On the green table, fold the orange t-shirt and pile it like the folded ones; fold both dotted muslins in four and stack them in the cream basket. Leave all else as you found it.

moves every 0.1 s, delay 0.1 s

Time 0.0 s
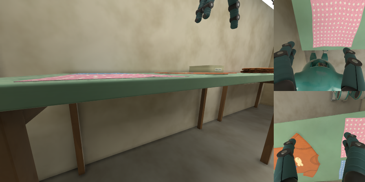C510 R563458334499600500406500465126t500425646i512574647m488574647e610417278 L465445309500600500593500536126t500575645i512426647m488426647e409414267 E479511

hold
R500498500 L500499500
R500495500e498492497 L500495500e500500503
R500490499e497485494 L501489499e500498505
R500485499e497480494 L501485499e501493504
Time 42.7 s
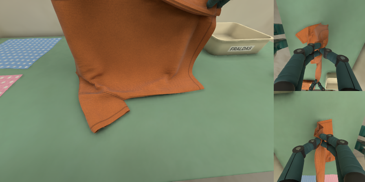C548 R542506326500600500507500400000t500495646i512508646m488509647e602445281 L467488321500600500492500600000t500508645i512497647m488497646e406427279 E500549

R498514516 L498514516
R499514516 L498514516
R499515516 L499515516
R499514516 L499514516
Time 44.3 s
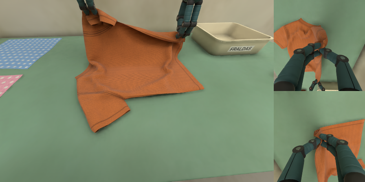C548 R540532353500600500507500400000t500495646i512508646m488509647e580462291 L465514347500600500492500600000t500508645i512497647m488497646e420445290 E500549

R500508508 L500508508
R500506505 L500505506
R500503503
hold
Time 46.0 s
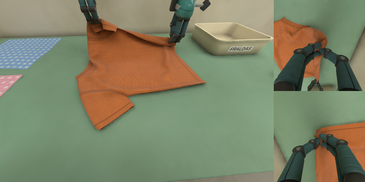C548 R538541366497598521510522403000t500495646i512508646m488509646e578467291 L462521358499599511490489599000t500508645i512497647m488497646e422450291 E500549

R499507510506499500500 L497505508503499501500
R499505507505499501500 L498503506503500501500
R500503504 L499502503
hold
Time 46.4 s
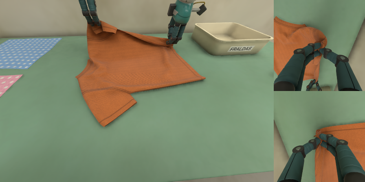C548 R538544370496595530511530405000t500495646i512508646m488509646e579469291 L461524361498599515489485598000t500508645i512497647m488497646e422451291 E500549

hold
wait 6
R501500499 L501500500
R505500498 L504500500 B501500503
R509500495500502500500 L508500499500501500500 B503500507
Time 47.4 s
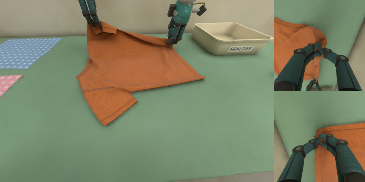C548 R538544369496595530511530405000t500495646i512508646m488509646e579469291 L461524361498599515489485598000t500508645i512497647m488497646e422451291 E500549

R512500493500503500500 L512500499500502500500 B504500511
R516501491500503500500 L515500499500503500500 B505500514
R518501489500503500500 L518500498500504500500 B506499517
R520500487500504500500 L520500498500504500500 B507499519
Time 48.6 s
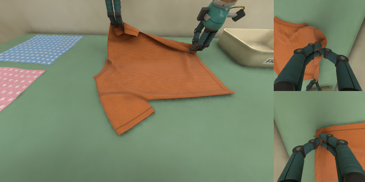C548 R561544354501595531497531405000t500495646i512508646m488509646e604463280 L484524357500599515504485599000t500508645i512497647m488497646e436452293 E500549

R505500495 L505500499500501500500 B502500506
R503500498 L502499499
hold
hold
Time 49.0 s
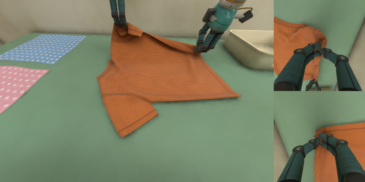C548 R564544352501595530496530405000t500495646i512508646m488509646e606463279 L486524357501599515505485599000t500508645i512497647m488497646e437452293 E500549

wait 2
L500500500
hold
L500501501
R500501502499499500500 L500502502501499500500
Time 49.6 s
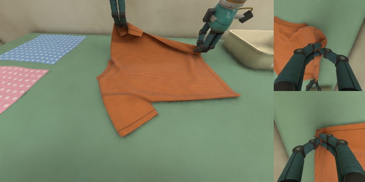C548 R564544352501595530496530405000t500495646i512508646m488509646e606463279 L487524357501599515505485599000t500508645i512497647m488497646e437452293 E500549

R500502504498499500500 L499505503
R500502505498498500500 L499506504501498500500
R500503506497497500500 L499508505501497500500
R500504507496497500500 L499509505502497500500
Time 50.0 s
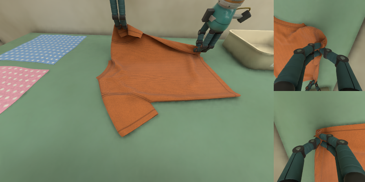C548 R564544354500596528498528404000t500495646i512508646m488509646e605464280 L486526358500599516503484599000t500508645i512497647m488497646e438454293 E500549

R500504508496497500500 L498510504502497500500
R500503507496497500500 L499510502502497500500
R500502506496497499500 L500509500501497500500
R499502504496498499500 L501507497499497500500
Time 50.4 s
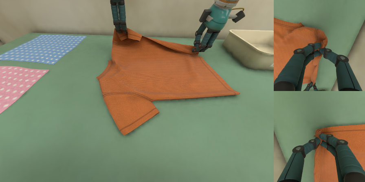C548 R563546357499598521503521402000t500495646i512508646m488509646e599466283 L486530360499598519498481598000t500508645i512497647m488497646e439456294 E500549

R499502504497499500500 L500506494498498500500
R500502503497499500500 L500505490497499500500
R500502503497499500500 L500505488497499500500
R499501503497498500500 L501505487497499500500
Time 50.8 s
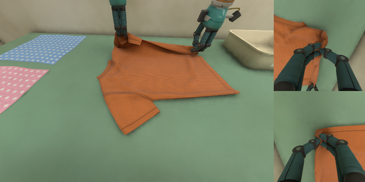C548 R563547358499599517505517402000t500495646i512508646m488509646e596467284 L486533357499599516495484599000t500508645i512497647m488497646e438457294 E500549

R500501502 L501505486497499499500
R500502502498499500500 L501505486497499499500
R501502501497499499500 L501505487497499500500
R500502501497499499500 L501506488496499500500
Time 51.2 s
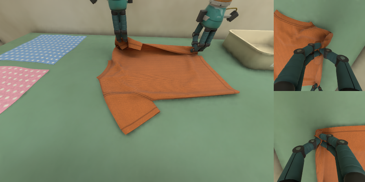C548 R563548359499599513507513401000t500495646i512508646m488509646e593469286 L486535351500599512494488599000t500508645i512497647m488497646e436457293 E500549

R500501501497500500500 L501506489497499500500
R500501500497500500500 L500506489497500500500
R500501500497500500500 L500507490497500500500
R500501500498500500500 L501507490497500500500
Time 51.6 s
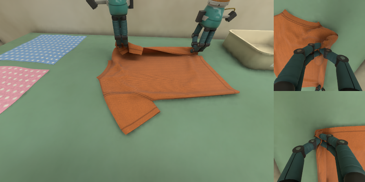C548 R563548359499600508508508401000t500495646i512508646m488509646e590470287 L487537346499600508493492599000t500508645i512497647m488497646e435458293 E500549

R500501499498500500500 L501507490497500500500
R500501499497500499500 L501508490
R500501499497500499500 L500509490498500500500
R500501499497500500500 L500508491497500499500
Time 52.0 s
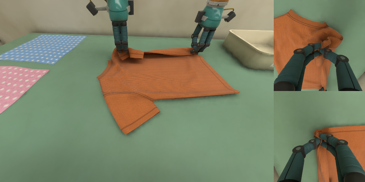C548 R563549359500600503508503400000t500495646i512508646m488509647e586471288 L487541341499600504493496600000t500508645i512497647m488497646e433460293 E500549

R501501499 L501508492497500499500
R500501499499500500500 L501509492
R500502498 L501509492
R500502497 L500509493
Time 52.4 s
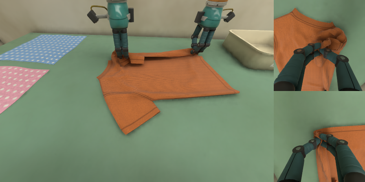C548 R563549358500600501508501400000t500495646i512508646m488509647e585471288 L487545337500600500493500600000t500508645i512497647m488497646e433462293 E500549

R501502497 L500509494
L500508495
R500501499 L500506497
R500501499 L500504498
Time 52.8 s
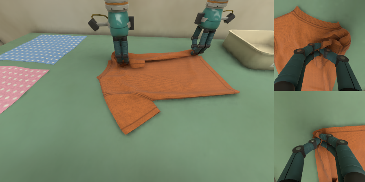C548 R563550357500600501508501400000t500495646i512508646m488509647e586471288 L487549335500600500493500600000t500508645i512497647m488497646e432463293 E500549

hold
L500501499
hold
hold
hold
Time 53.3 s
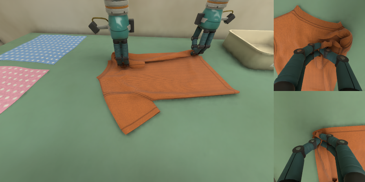C548 R563550357500600501508501400000t500495646i512508646m488509647e586471288 L487549334500600501493499600000t500508645i512497647m488497646e432463293 E500549

R500501499 L501501498
L503501496
R501501499 L503501494
R500501499 L503500495
R500501499 L502501495
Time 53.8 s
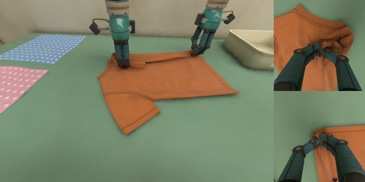C548 R563550357500600501508501400000t500495646i512508646m488509647e587471288 L488550332500600501493499600000t500508645i512497647m488497646e432463293 E500549

R500501499 L503501495
hold
hold
L500500500
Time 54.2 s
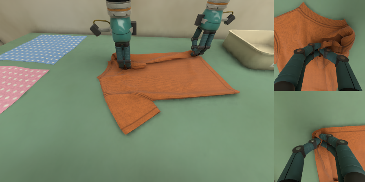C548 R563551356500600501508501400000t500495646i512508646m488509647e587471288 L489550331500600501493499600000t500508645i512497647m488497646e432463293 E500549

hold
Rt500525484i500481490m500480490 Lt500476486i500520489
R500501499t500513491i500491495m500490495 L500500498t500487492i500508494m500506495
R500501497t500488499i500512500m500511500 L500500497t500510499i500485500m500484500
R501501496t500473500i500524500m500524500 L500500497t500527501i500472501m500470501
R501500497t500470501i500528501m500527501 L501500497t500531502i500472501m500469502
R500500497t500470499i500521500m500520500 L501500497t500522501i500477500
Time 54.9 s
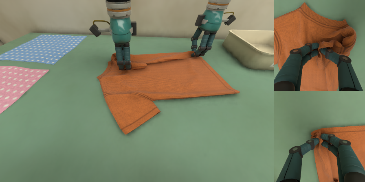C548 R563551355500600501508501400015t500485645i512517646m488517646e589471287 L489550330500600500493500600015t500517644i512486646m488484646e431463293 E500549

R500500497t500483499i500510500m500509500 L500500497t500508500i500488500m500491500
R500500497t500496500i500503500 L500500497
R500500497t500503501 L500500497
R500500497 L500500497
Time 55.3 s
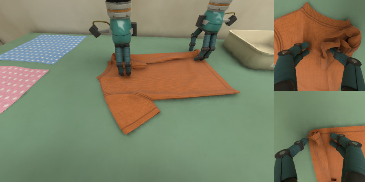C548 R564551354500600501508501400060t500459645i512536646m488536647e591470286 L490550328500600501493499600056t500537646i512464647m488464647e431462293 E500549

R501500497t500503500 L500501497
R501500497 L500501497
R500500496t500501500 L500500496
R500500496 L500500496
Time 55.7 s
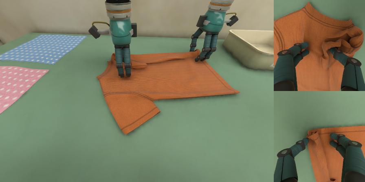C548 R564551353500600501508501400056t500463645i512536646m488536647e592470286 L490550327500600501493499600056t500537646i512464647m488464647e430462293 E500549

R500500497 L501500497
R500501497 L501500497
R500500497 L500500497
R500500497 L500500497
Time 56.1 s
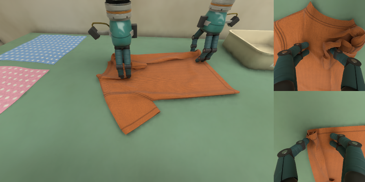C548 R564551351500600501508501400056t500463645i512536646m488536647e594470285 L490550326500600501493499600056t500537646i512464647m488464647e430462293 E500549

R500500497 L500500497
R501500496 L500501497
R501500497 L500501497
R500500498
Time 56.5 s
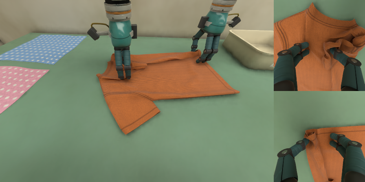C548 R564551349500600501508501400056t500463645i512536646m488536647e595469285 L490550324500600501493499600056t500537646i512464647m488464647e429462293 E500549

L500500499
hold
hold
R500489499 L500489498
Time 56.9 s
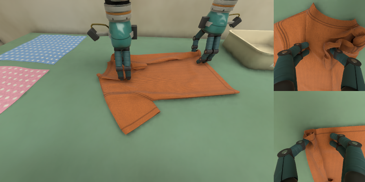C548 R564551349500600501508501400056t500463645i512536646m488536647e596469284 L490550324500600501493499600056t500537646i512464647m488464647e429462293 E500549

R499478497 L500478497
R499472496 L499472497
R499474495 L499473496
R499474496 L499474496
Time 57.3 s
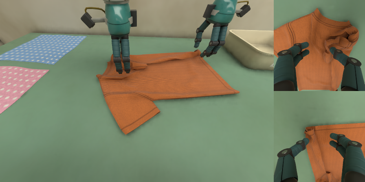C548 R564540348500600501508501400056t500463645i512536646m488536647e599463283 L490540322500600501493499600056t500537646i512464647m488464647e427455292 E500549

R499475496 L499475497
R500485498 L500485497
R500495500 L500495499
hold
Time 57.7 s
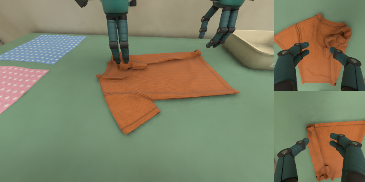C548 R564533347500600501508501400056t500463645i512536646m488536647e601459283 L489533321500600501493499600056t500537646i512464647m488464647e425451292 E500549

R500500500
Rt500504500i500496500m500496500 Lt500496500i500505500m500504500
R501501501t500512500i500488500m500488500 L500501502t500488500i500513500m500512500
R501503504t500512500i500488500m500488500 L499503504t500488500m500512500
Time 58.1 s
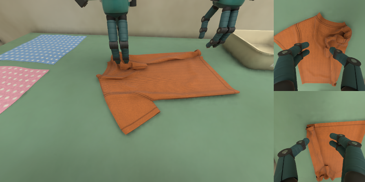C548 R563533347500600501508501400052t500465645i512534646m488534647e601459283 L489533322500600501493499600052t500535646i512466647m488466647e425451292 E500549

R501505506t500512500i500488500m500487500 L499506506t500488500i500513500m500513500
R502506507t500511500i500488500m500488500 L498507508t500496499i500504499m500504499
R502507507t500506498i500495499m500495498 L498507508t500487496i500511497m500510497
R502508507t500502500i500498500m500497500 L498508508t500497499i500503499m500503499
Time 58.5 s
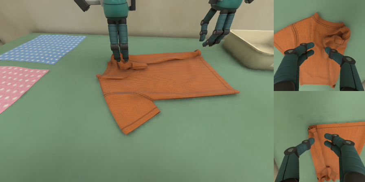C548 R564536349500600501508501400022t500480645i512519647m488519647e599461283 L489535324500600500493500600027t500523645i512479647m488479646e426453292 E500549

R502508507t500504499i500497499m500496499 L499509507t500491497i500508498m500508498
R501508506t500513496i500490497m500489497 L499510506t500503502i500498501m500499501
R501508505t500501500i500499500m500499500 L499509505t500498500i500502500m500502500
R501509504t500507497i500493498m500494498 L499509505t500504502i500496501m500497501
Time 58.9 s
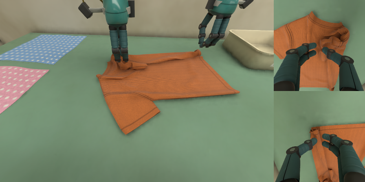C548 R565540352500600501508501400007t500489643i512513645m488512645e595464285 L488540328500600500493500600017t500517644i512484646m488484645e427456292 E500549

R500510503t500495503i500502502m500504502 L500509503m500497501
R501510501 L500510501
R500510500 L500510500
R500510500 L500510500
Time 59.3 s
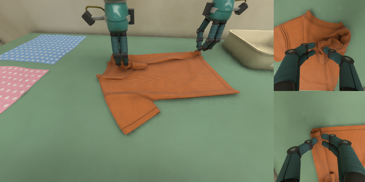C548 R565544353500600501508501400013t500484645i512514646m488515646e594467286 L488544328500600500493500600021t500520645i512481646m488481646e428459292 E500549

R500510501t500499500i500501500 L500510500
R500510500 L500511500e504503501
R500511500 L500511500
R500510500 L500509500
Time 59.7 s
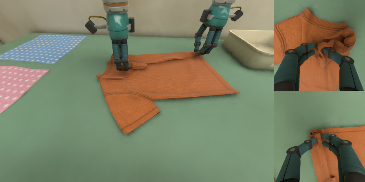C548 R565548353500600501508501400014t500484646i512515646m488515647e593468286 L488548328500600500493500600022t500520645i512481646m488481646e429460293 E500549

R500508500 L500507500
R500505500 L500505500
R500503500 L500503500
hold
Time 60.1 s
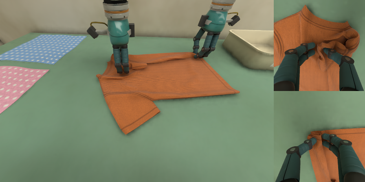C548 R565551353500600501508501400014t500484645i512515646m488515647e592470286 L488551328500600500493500600022t500520645i512481646m488481646e430462293 E500549

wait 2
Rt500505500i500495500m500495500 Lt500496500i500504500m500504500
hold
Rt500505500i500495500m500495500 Lt500496500m500504500
Rt500505500i500495500m500495500 Lt500496500i500504500m500504500
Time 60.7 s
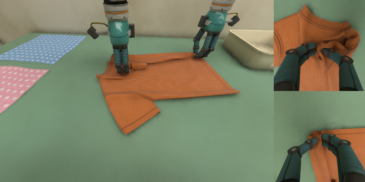C548 R565551353500600501508501400007t500487646i512512647m488512647e592471286 L488551328500600501493499600016t500517645i512484646m488484646e430462293 E500549

Rt500505500i500495500m500495500 Lt500496500i500504500m500504500
Rt500505500i500495500m500494500 Lt500496500m500504500
Rt500506499i500494499m500494499 Lt500496500i500504500m500505500
Rt500503499i500493499m500493499 Lt500496500i500504500m500505500
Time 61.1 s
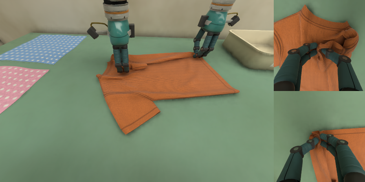C548 R565551353500600501508501400001t500490647i512509647m488508648e592470286 L488551328500600501493499600008t500513645i512488646m488488646e430462293 E500549

Rt500502499i500493499m500492499 Lt500495500i500504500m500505500
Ri500493499 Lt500495500i500504500m500505500
Rt500509496i500494497m500494497 Lt500495500i500505500m500505500
Rt500518492i500489494m500488493 Lt500494500i500505500m500506500
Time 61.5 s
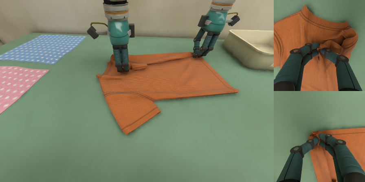C548 R565551353500600501508501400000t500489647i512506648m488505648e592470286 L488551328500600501493499600001t500509646i512491647m488492647e430462293 E500549

Rt500525487i500483491m500483490 Lt500498499i500506500m500507499
Rt500526486i500482490m500481490 Li500507499
Lt500495498i500503499m500505498
Ri500482491 Lt500486495i500507496m500509496
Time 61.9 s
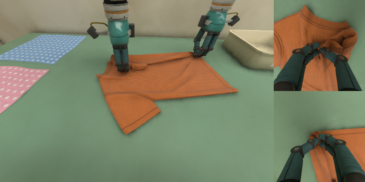C548 R565551353500600501508501400000t500491646i512505647m488505647e592470286 L488551328500600501493499600000t500510647i512494648m488495648e430462293 E500549

Lt500479490i500513493m500515492
Lt500474486i500518491m500519490
hold
Li500517491
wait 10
R500500500 L500500500
R500499500 L500498500
R500498500t500524487 L500495500
R500497500 L500493500
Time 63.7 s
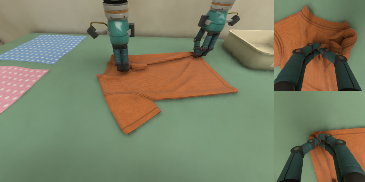C548 R565551353500600501508501400000t500491646i512505647m488505647e592470286 L488550328500600501493499600000t500508647i512494647m488495648e430462293 E500549

R500495500 L499492499
R500495500 L499491498
R500496499 L499492498
R500497499 L499494498
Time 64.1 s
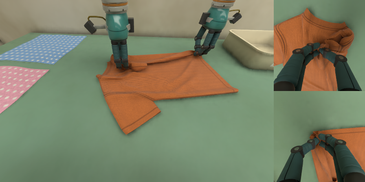C548 R565549353500600501508501400000t500491646i512505647m488505647e593469286 L488546328500600501493499600000t500507647i512494647m488495648e428459293 E500549

R500498499 L499496498
R500499499 L500497498
R500500498 L500499497
R500500497 L499500495
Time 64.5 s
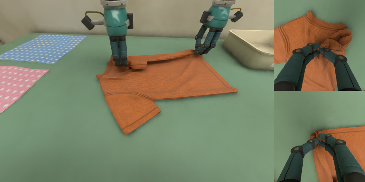C548 R565548352500600501508501400000t500491646i512505647m488505647e594469285 L487545327500600501493499600000t500507647i512494647m488495648e427458292 E500549

R501500497 L499501494
R501501496 L499501494
R500501495 L499501494
R500501494 L499501493
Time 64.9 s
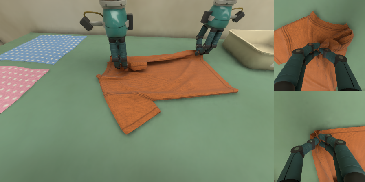C548 R565548351500600501508501400000t500491646i512505647m488505647e596468285 L487545324500600501493499600000t500507647i512494647m488495648e426458292 E500549

R500501494 L499502492
R501501494 L499503491
R501501495 L499503492
R501501496 L500503494
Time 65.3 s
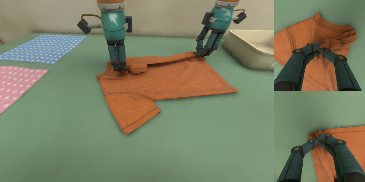C548 R565548348500600501508501400000t500491646i512505647m488505647e598468283 L487546321500600501493499600000t500507647i512494647m488495648e425457292 E500549

L500502497
hold
R500500499
hold
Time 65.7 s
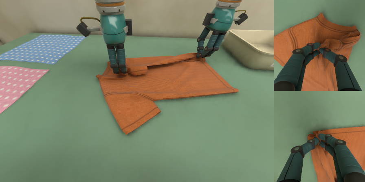C548 R566548348500600501508501400000t500491646i512505647m488505647e599467283 L487546320500600501493499600000t500507647i512494647m488495648e424458292 E500549

hold
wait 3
R500500501 L499497501
L499494503501500500500
R500499502 L499491506502500500500
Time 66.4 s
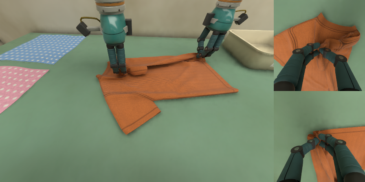C548 R566548347500600501508501400000t500491646i512505647m488505647e599467283 L487546320500600501493499600000t500507647i512494647m488495648e424457292 E500549

R500498502 L499489509502500501500
R499498503 L499486511503500501500
R500498503 L500484513504500500500
R500498503 L499484514504500500500
